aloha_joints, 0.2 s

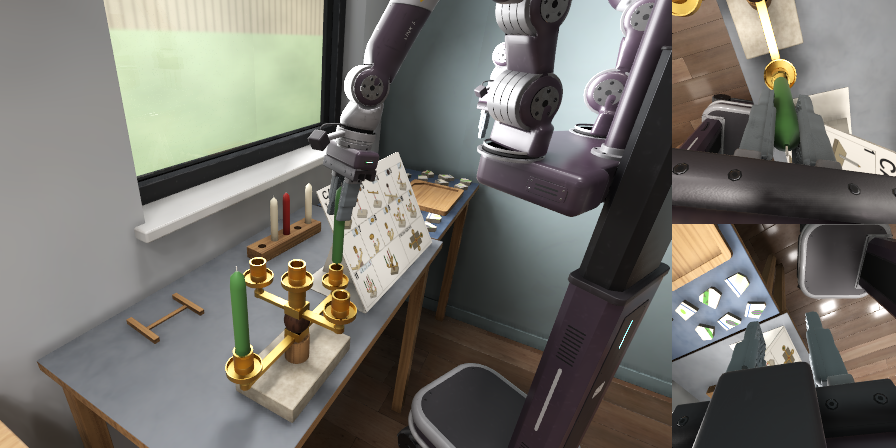R joints -15 -7 40 115 -1 32 95, 319 -121 321, 0 -1 -100, -98 -18 0, 40. L joints 73 11 35 106 -7 19 -157, 156 543 282, 1 17 -98, 100 0 1, 20. Torso joints 819. Base. Camera -378 935 582, 73 -52 -44, -57 -82 5
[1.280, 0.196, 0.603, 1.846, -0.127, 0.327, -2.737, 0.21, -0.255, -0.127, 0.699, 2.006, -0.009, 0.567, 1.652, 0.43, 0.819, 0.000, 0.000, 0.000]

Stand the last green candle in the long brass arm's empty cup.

[1.281, 0.195, 0.605, 1.846, -0.139, 0.329, -2.727, 0.00, -0.254, -0.128, 0.699, 2.007, -0.009, 0.566, 1.651, 0.43, 0.819, 0.000, 0.000, 0.000]
